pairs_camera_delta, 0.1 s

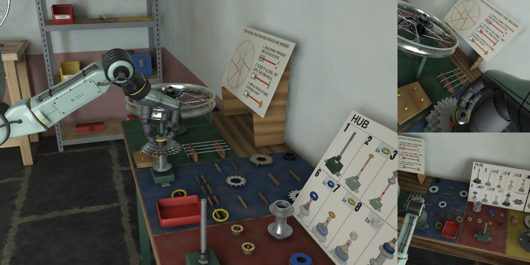R -110 7 1154, 1 91 42, 79 -26 55, 33, tips 20 28 149, 31 79 150, 8 80 150, -13 52 67. Base. Camera 586, -1 -92 -38

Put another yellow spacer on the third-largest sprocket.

position x=+0 y=+4 z=+2 grip=-15 thumb thumb_x=+1 thumb_y=+10 thumb_z=-2 index index_x=-1 index_y=-6 index_z=-2 middle middle_x=+0 middle_y=-3 middle_z=-1 ring ring_x=+0 ring_y=+0 ring_z=+0 | base forward=+0 left=+0 turn_left=+0.0
